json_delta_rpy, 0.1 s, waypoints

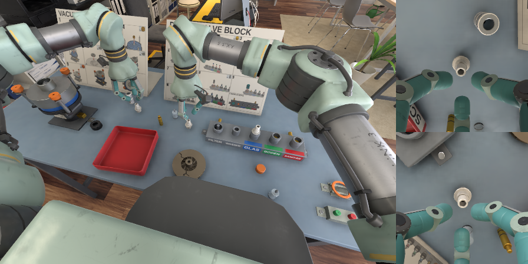R 478 154 82, 0 0 -100, -42 91 0, 24, tips 0 -20 146, 17 10 146, -17 10 146. L 509 381 81, 0 0 -100, 95 31 0, 24, tips 0 20 146, 17 -10 146, -17 -10 146. Base. Head 14 52. Camera 99 22 485, 59 15 -79, 25 -97 0

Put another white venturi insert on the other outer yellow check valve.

{"right": {"position": {"x": -1.4, "y": 1.1, "z": -22.2}, "rotation": {"roll": -0.4, "pitch": 0.1, "yaw": -0.4}, "thumb": {"thumb_x": 0.0, "thumb_y": 0.5, "thumb_z": 0.1}, "index": {"index_x": -0.7, "index_y": -0.3, "index_z": -0.1}, "middle": {"middle_x": 0.7, "middle_y": -0.4, "middle_z": -0.2}}, "left": {"position": {"x": 0.2, "y": 0.8, "z": -22.0}, "grip": 0.16, "thumb": {"thumb_x": 0.0, "thumb_y": -0.7, "thumb_z": -0.1}, "index": {"index_x": 0.1, "index_y": -0.1, "index_z": 0.0}, "middle": {"middle_x": -0.1, "middle_y": -0.1, "middle_z": 0.0}}, "base": {"forward": 0.4, "left": -0.6, "turn_left": -0.1}, "head": {"pan": -0.7, "tilt": -0.6}}
